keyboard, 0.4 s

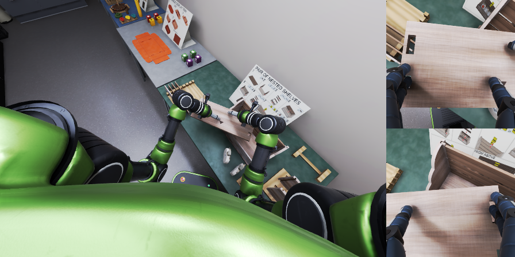R 273 629 361, 16 86 49, 91 7 -42, 125, tips 0 -72 146, 12 71 147, -12 70 147. L 78 629 385, 26 89 37, 88 -6 -47, 125, tips 0 72 146, 12 -71 146, -12 -70 147. Base. Camera 861, 0 91 42, 100 0 0

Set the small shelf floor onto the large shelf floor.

R> middle 0 1 0 L> middle 0 -1 -1 B 2 5 -1.1
